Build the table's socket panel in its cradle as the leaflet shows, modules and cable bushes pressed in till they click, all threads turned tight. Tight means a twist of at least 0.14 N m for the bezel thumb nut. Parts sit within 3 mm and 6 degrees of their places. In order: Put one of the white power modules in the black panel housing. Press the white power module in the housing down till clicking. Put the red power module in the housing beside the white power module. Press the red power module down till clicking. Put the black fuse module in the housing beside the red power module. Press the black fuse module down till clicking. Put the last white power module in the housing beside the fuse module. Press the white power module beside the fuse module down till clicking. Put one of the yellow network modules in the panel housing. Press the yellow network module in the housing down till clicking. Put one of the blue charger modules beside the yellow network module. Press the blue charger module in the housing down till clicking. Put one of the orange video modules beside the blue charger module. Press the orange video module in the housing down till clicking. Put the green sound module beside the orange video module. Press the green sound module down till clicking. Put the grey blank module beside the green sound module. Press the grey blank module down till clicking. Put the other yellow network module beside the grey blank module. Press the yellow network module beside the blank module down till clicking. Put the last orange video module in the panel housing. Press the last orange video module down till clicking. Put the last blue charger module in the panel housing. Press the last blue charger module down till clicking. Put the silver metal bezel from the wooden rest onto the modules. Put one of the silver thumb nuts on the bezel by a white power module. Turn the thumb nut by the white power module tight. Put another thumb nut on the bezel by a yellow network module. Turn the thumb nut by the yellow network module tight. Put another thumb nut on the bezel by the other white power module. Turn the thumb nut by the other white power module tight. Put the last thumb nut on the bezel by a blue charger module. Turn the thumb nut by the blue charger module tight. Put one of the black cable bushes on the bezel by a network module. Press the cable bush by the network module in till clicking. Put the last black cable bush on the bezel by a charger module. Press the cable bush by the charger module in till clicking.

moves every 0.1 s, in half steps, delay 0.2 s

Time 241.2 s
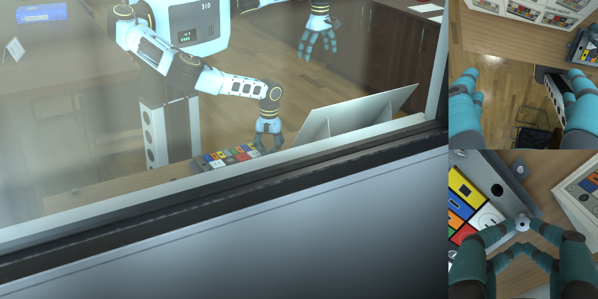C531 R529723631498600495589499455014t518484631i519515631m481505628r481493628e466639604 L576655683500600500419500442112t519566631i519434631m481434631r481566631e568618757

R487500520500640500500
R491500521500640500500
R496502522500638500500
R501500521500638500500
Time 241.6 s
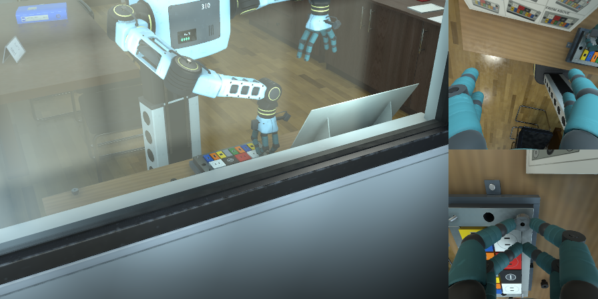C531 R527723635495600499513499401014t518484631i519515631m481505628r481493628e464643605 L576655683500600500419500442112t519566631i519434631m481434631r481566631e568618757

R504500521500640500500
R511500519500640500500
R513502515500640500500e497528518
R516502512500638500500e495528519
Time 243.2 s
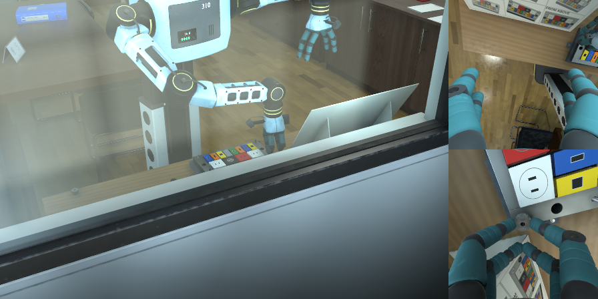C531 R536723635506600501504499600014t518484631i519515631m481505628r481493628e460657613 L576655683500600500419500442112t519566631i519434631m481434631r481566631e568617757

R485502483498632499500
R487500490498592499500
R491500496500546500500
R496502499500514500500
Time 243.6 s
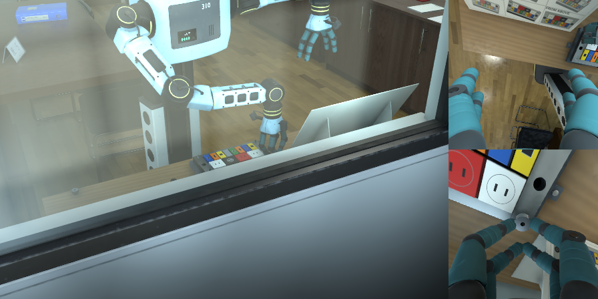C531 R534723632504600496580499560014t518484631i519515631m481505628r481493628e458661616 L576655683500600500419500442112t519566631i519434631m481434631r481566631e568617757

hold
hold
R497500500t500507498i500487495m500495498r500505498
R497498500t500502499i500496498m500498499r500502499
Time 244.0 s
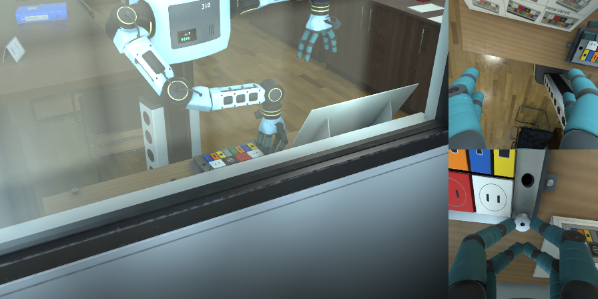C531 R534723631504600496584499554014t518484631i519515631m481505628r481493628e458662616 L576655683500600500419500442112t519566631i519434631m481434631r481566631e568617757

R498496503497490498500t500499500i500501500m500501500r500499500
R499494504494476498500t500497500i500503500m500503500r500497500
R501494508495438496500t500495500i500505500m500505500r500495500
R506496512497400498500t500494500i500506500m500511502r500491502
R508498516498374499500t500498500i500504500m500512502r500490502
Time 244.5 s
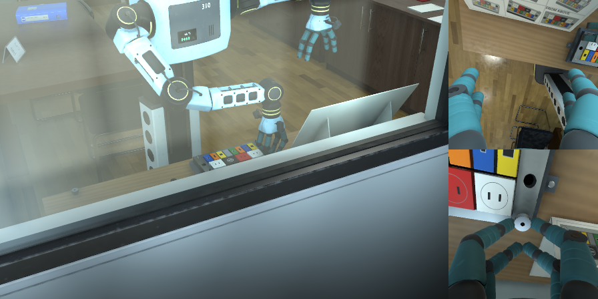C531 R534723632505600494575500566021t518481631i519518631m481508628r481490628e457661615 L576655683500600500419500442112t519566631i519434631m481434631r481566631e568617757

R505498519500366500500m500510502r500492502
R500498520500364500500r500495501
R497498520502362501500m500504501r500497501
R493498520502362501500r500498501
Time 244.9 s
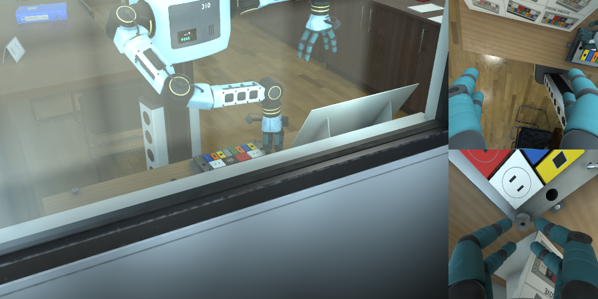C531 R536723635509600499505500600027t518479631i519522631m481519630r481481630e459657612 L576655683500600500419500442112t519566631i519434631m481434631r481566631e568617757

R488498519503362500500
R483498515501362498500
R480498513501362498500
R478498509500364500500
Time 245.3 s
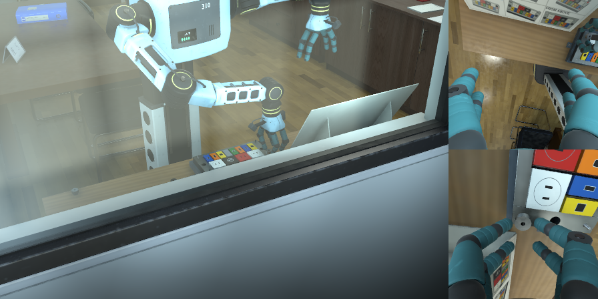C531 R535723639506600506428500570027t518479631i519522631m481521631r481479631e460653609 L576655683500600500419500442112t519566631i519434631m481434631r481566631e568617757

R478498506500364500500
R479498501500362500500
R480498497500362500500
R478498493500362500500
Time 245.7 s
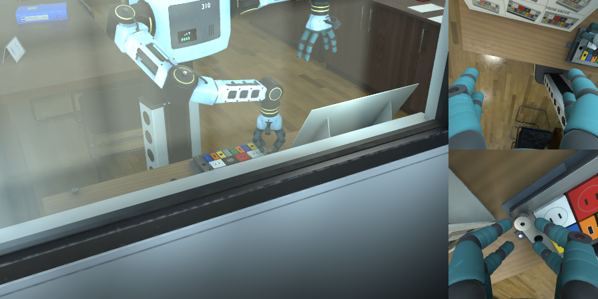C531 R531723640499600508400500492027t518479631i519522631m481521631r481479631e462649607 L576655683500600500419500442112t519566631i519434631m481434631r481566631e568617757

R480498490502362501500
R484498485500362500500
R488498483500362500500
R492498481500364500500e508486499
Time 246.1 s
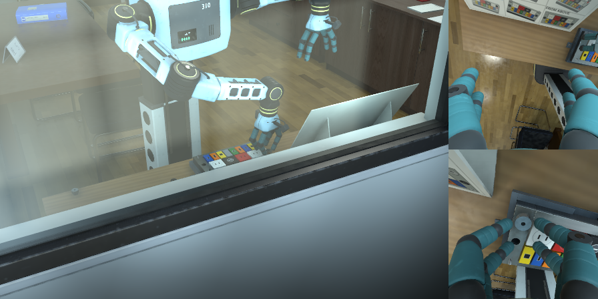C531 R528723638493600505440500420027t518479631i519522631m481521631r481479631e464645606 L576655683500600500419500442112t519566631i519434631m481434631r481566631e568617757

R495498481500364500500
R497498480500362500500
R502498481500362500500
R506498482500362500500
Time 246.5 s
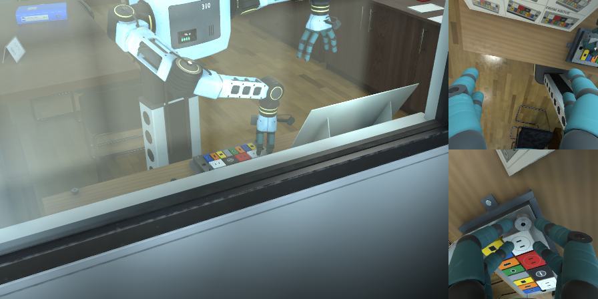C531 R527722635492600498520500402027t518479631i519522631m481521631r481479631e465642606 L576655683500600500419500442112t519566631i519434631m481434631r481566631e568618757

R511498486500362500500
R514498488500362500500
R516498492500364500500
R518500496500364500500
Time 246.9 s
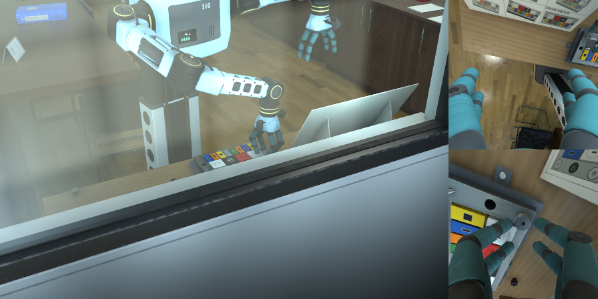C531 R529722632496600492587500451027t518479631i519522631m481521631r481479631e467639605 L576655683500600500419500442112t519566631i519434631m481434631r481566631e568618757

R516504499500372500500
R510502500500410500500
R504500501500454500500
hold
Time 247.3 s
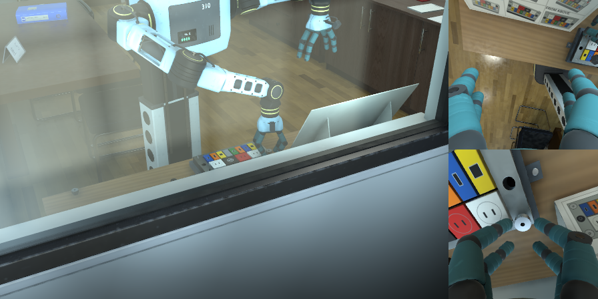C531 R532723631502600492597500524027t518479631i519522631m481521631r481479631e468636605 L576655683500600500419500442112t519566631i519434631m481434631r481566631e568618757

hold
R497500500
Rt501505500i500495500m500496500r500505500
hold
R497500500t500505500r500505500
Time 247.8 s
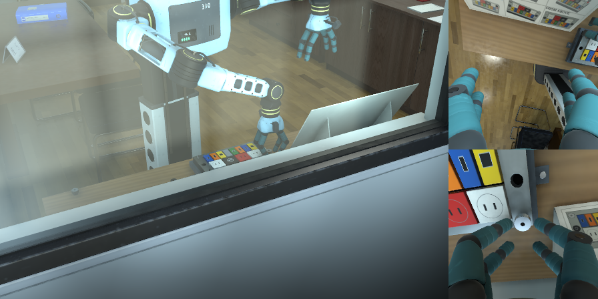C531 R533723631503600492595500530022t518481631i519520631m481520631r481481631e468636605 L576655683500600500419500442112t519566631i519434631m481434631r481566631e568618757

R497500500500504500500t500499500i500495500m500496500r500505500
R496500499500510500500t500499500i500495500m500496500r500504500
R496500499498518499500i500501500
R491500498498532499500t500502499i500498499m500500501
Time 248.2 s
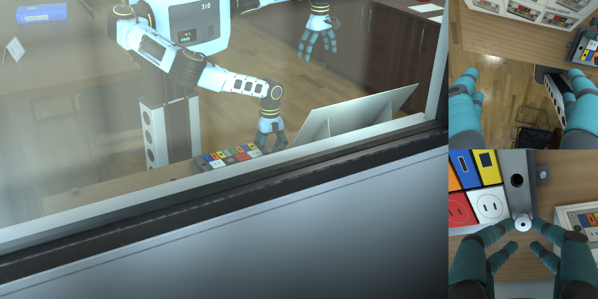C531 R533723631502600492596500528019t519481631i519517631m481516631r481486631e468636606 L576655683500600500419500442112t519566631i519434631m481434631r481566631e568618757

R486500499500566500500t500507498i500490497m500493498r500508497
R482498501500602500500t500511497i500484494m500487495r500514494
R479498504500626500500t500512496i500481492m500484493r500516492
R478498509500634500500t500512495i500480491m500487493r500513493
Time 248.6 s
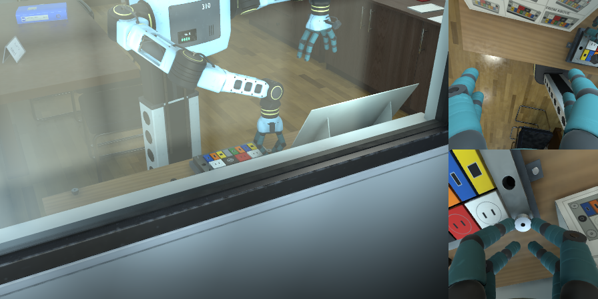C531 R531723631499600491600500492015t519484630i519515631m481510629r481492629e468637606 L576655683500600500419500442112t519566631i519434631m481434631r481566631e568618757

R480498513500636500500t500513494i500478489m500488493r500512493e492524504
R482498514500636500500
R487498517500636500500t500512495
R490498520500636500500
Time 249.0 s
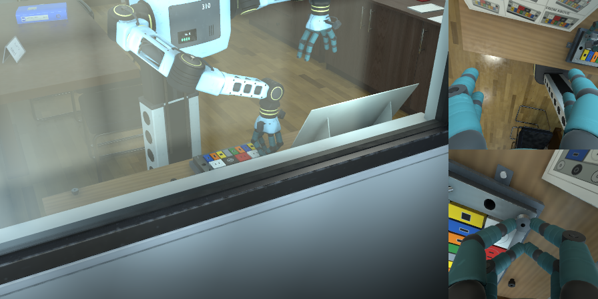C531 R528723633493600495561500421014t518485630i519515631m481507628r481496627e466641606 L576655683500600500419500442112t519566631i519434631m481434631r481566631e568618757

R494498521500636500500
R497498520498636499500
R503498520498636499500
R507498518500636500500
